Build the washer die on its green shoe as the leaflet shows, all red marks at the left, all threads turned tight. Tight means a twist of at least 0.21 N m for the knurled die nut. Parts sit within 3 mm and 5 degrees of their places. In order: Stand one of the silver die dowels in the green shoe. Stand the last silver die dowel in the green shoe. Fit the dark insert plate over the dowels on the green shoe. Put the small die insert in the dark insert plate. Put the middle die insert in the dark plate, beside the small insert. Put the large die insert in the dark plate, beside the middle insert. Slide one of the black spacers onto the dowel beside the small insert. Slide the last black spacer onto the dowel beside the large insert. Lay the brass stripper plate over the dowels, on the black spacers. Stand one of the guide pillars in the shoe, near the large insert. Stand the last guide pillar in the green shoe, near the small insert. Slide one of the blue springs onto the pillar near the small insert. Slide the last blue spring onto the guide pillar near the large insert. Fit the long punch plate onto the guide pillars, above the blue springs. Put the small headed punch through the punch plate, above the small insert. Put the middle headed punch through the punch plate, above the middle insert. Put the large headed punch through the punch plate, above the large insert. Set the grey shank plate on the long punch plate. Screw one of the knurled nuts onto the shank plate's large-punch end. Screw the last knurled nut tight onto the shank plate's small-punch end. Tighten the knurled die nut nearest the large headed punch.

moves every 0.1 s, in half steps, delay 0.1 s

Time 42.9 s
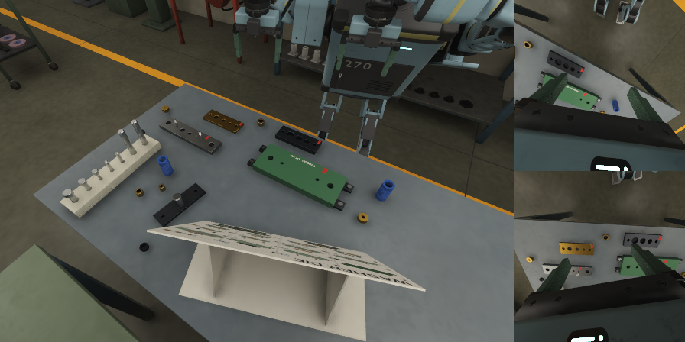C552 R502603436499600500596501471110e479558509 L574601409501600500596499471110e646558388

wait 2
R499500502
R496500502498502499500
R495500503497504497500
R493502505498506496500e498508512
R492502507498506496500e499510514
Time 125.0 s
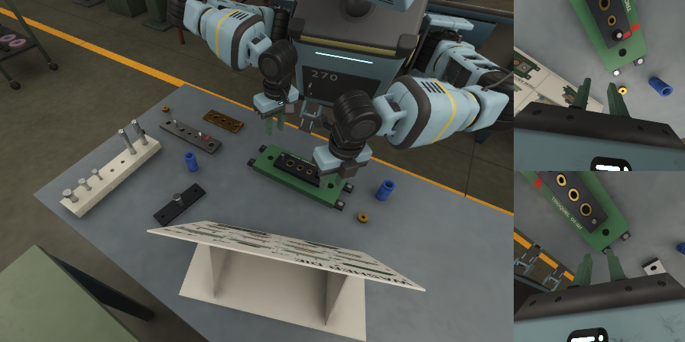C552 R514632386500600500413500451027e456567436 L548633336501600499597500526031e623582352

hold
hold
R485500503 L510492498
R467502509500502500500 L524486496
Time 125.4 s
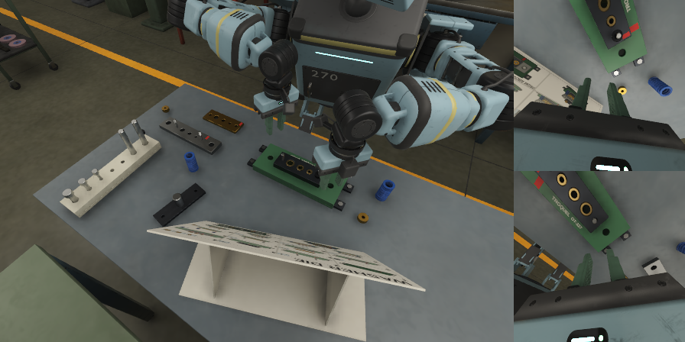C552 R513632386500600500413500451027e456567436 L548633336501600499597500525031e623582352

R443504516500506500500 L548486492
R422504520500508500500 L571490485
R407506523500510500500e455522569 L588494481
R403506524500510500500e459520573 L592498482
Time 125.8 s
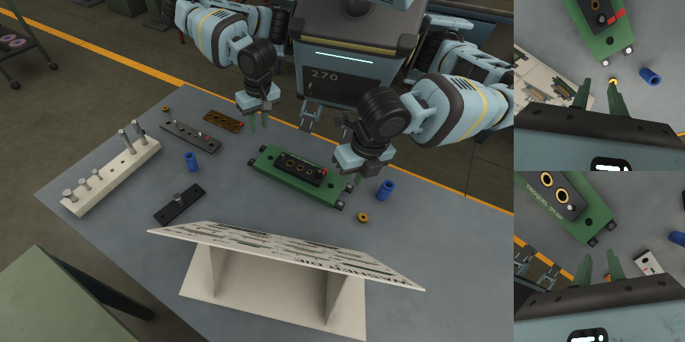C552 R499632390500600500411500455027e450571445 L560630334500600499597500526031e632581352

R400506525500510500500e464522574 L598500481
R400506525500510500503 L598500481
R399506523502510501500 L596500480
R400506525500510503500 L596500480
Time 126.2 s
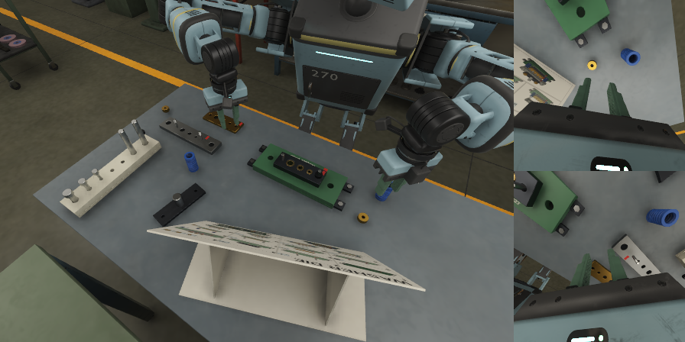C552 R477634396501600499407501462030e441576462 L581630330500600500597500525031e652582353

R400506525499510502500 L596500480e577504526
R400506525500510500503e489520555 L592500482
R400504525502510501500 L581500486
R399504523502512501500 L571504485
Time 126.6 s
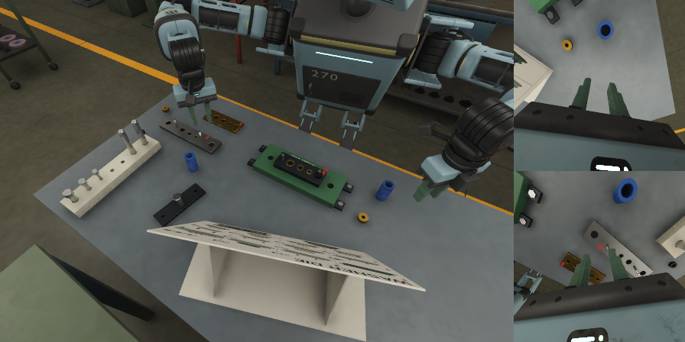C552 R455635402501600499405500470033e437582475 L602630325500600500597500525031e669584358

R400508525500512500500 L553510489
R399506523499510502504 L535510492
R400506525500510503500 L515510497
R399506523502510501500 L504508498
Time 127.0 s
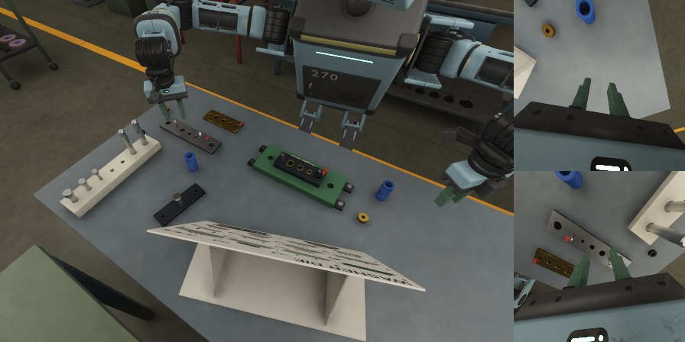C552 R433637408500600499403500478037e436587484 L612632323500600500597500525031e677586362

R401508523500510500500e501500511 L500506500
R401510523499510502500
R403516524500510503500 L500500500
R408530521500510503500
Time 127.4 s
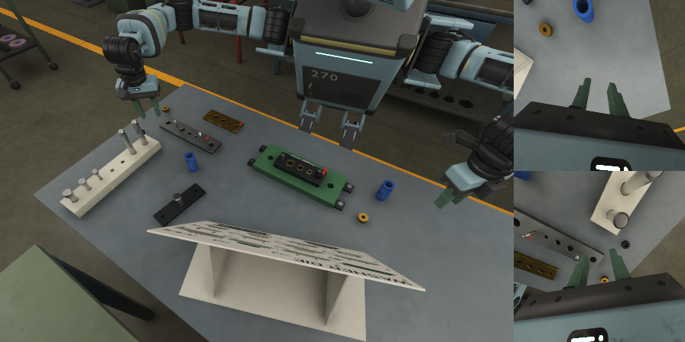C552 R411639414501600500401501485037e436588486 L612633323500600500597500525031e678587362

R426544515499508502500
R450554511500508500500
R472550506500506500500
R489540501499504502500
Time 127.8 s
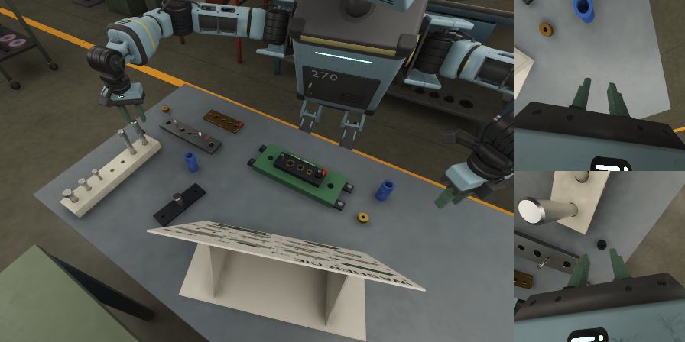C552 R397649418501600500400501492037e436591484 L612633323500600500597500525031e678587362

R497526500
R499514502
R500506500
hold
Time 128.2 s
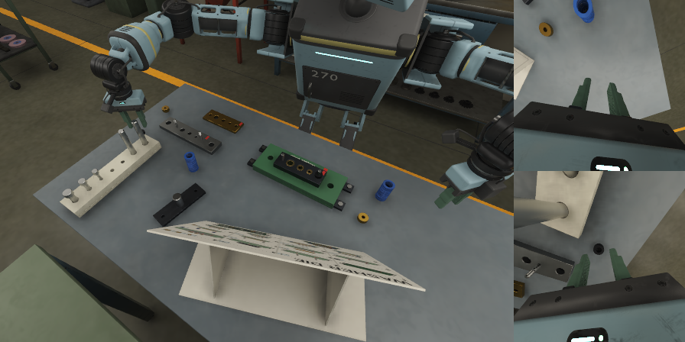C552 R396654418500600499400500493037e436592483 L612633323500600500597500525031e678587362

hold
R500500500
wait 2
R501508498
R501518498
R501524498
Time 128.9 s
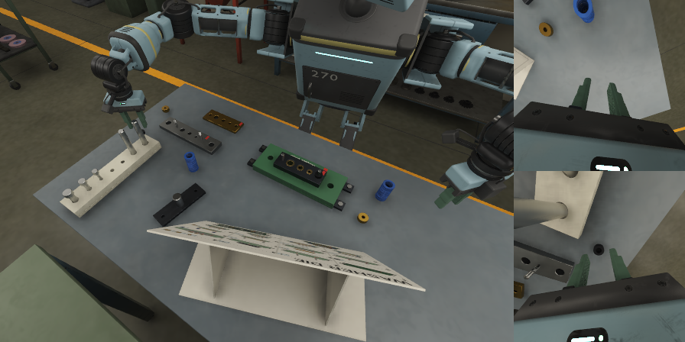C552 R396654418500600499400500493037e436593483 L612633323500600500597500525031e678587362

R500528500
R500524500501500498500
R500518500
R500512500
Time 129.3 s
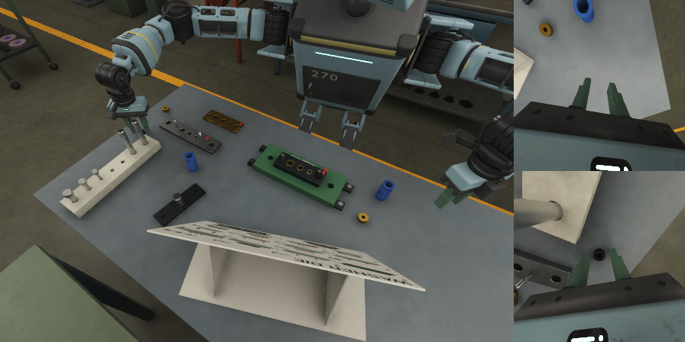C552 R396660418500600500400500493037e436594482 L612633323500600500597500525031e678587362

hold
hold
R500500500500500500463
hold
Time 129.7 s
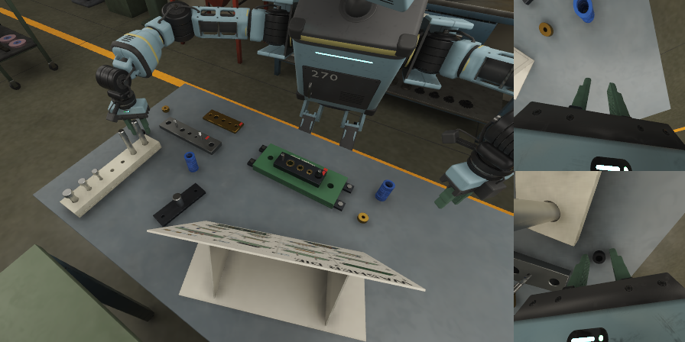C552 R396661418501600500400501493037e436595482 L612633323500600500597500525031e678587362

hold
hold
hold
R501490498
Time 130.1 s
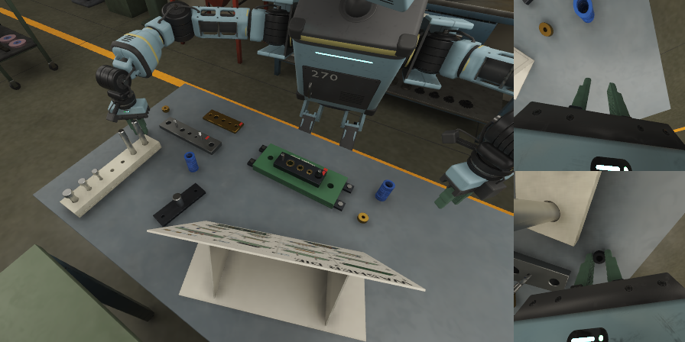C552 R396661418501600500400501493021e436595482 L612633323500600500597500525031e678587362

R504478498
R521456494
R544442487e503480513
R569446479e503480513
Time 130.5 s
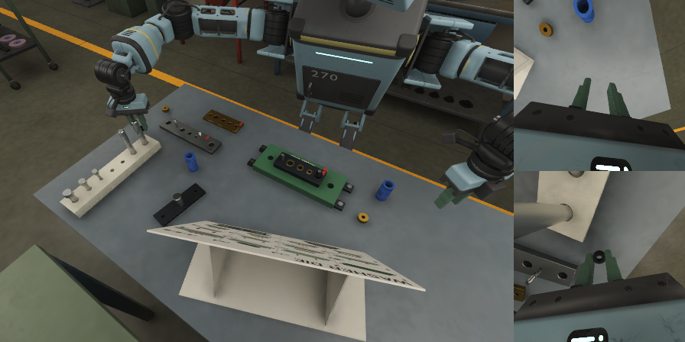C552 R399655416500600500400500493021e436593483 L612633323500600500597500525031e678587362

R587462472e502484504
R595478469
R596486467500500500500
R599488467
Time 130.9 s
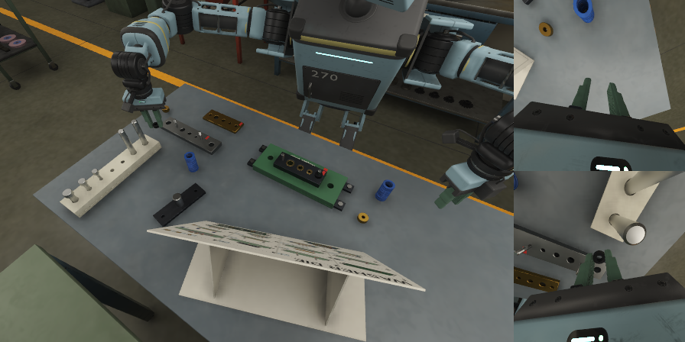C552 R418647410500600500400500493021e436590485 L612633323500600500597500525031e678587362

R599488467
R600490468
R598490468e505480463
R598490468e507476457
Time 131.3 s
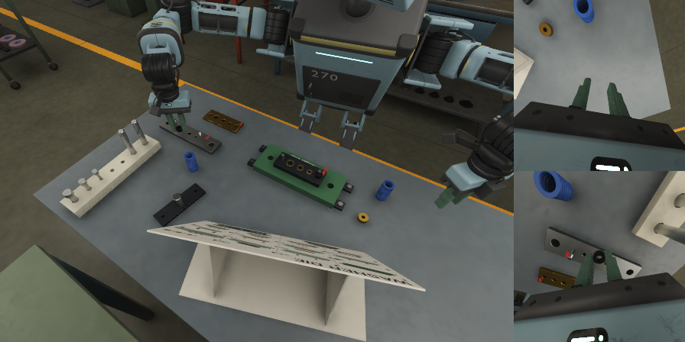C552 R440645402500600500400500493021e436588480 L612633323500600500597500525031e678587362

R598488468e510472449
R600490468
R599490467
R598490468
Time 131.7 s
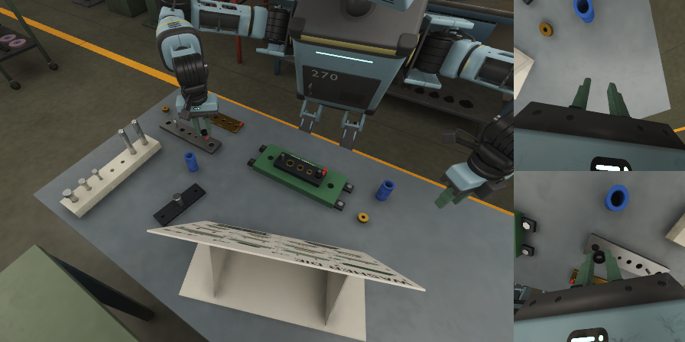C552 R461642394500600500400500493021e438582469 L612633323500600500597500525031e678587362

R596488470
R598488468e531472430
R598490468e537468429
R596490467
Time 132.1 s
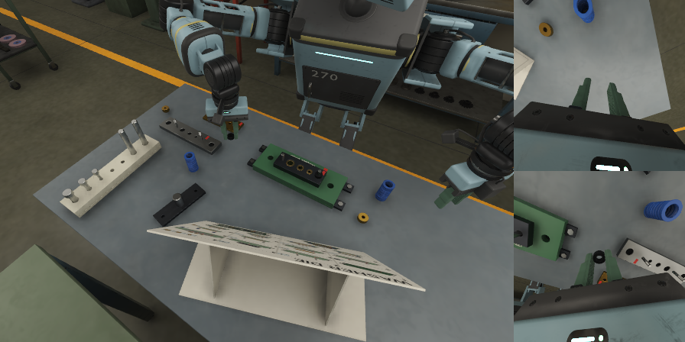C552 R483640387500600500400500493021e443577454 L612633323501600500597499525031e678587362

R596488467
R598492468
R598494468
R588500471e556484437
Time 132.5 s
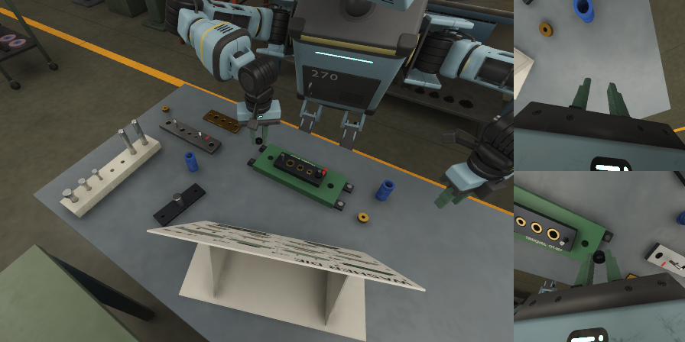C552 R504638379500600500400500493021e453572438 L612633323500600500597499525031e678587362

R574506475
R551514482500500500500
R530522491
R514518496
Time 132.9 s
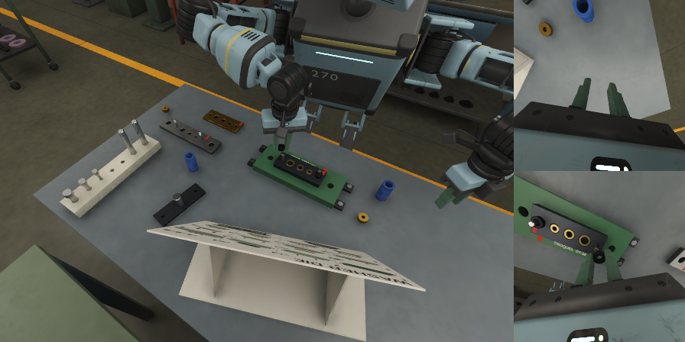C552 R519640374500600500400500493021e463570426 L612633323500600500597500525031e678587362

R504512498
R500508500
hold
hold
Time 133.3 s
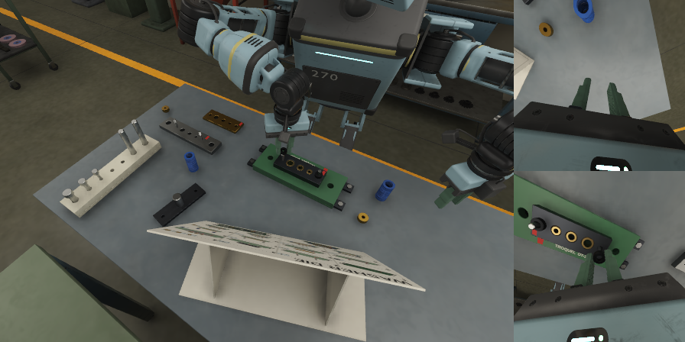C552 R520642374500600500400500493021e464572424 L612633323500600500597500525031e678587362

hold
R499504502
R499506502
R498508499
R498510499
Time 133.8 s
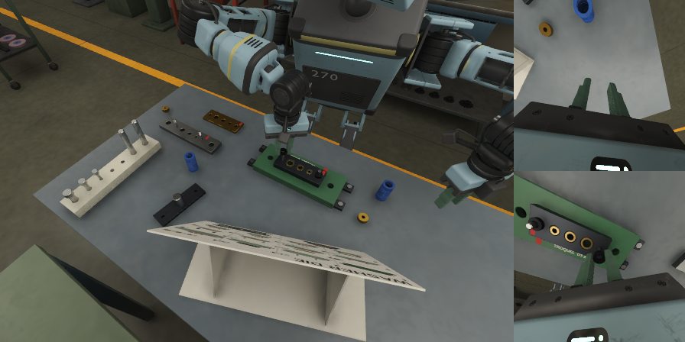C552 R520643374500600500400500493021e464572424 L612633323500600500597500525031e678587362

R500510500
R500510500
R500512500
R500514500
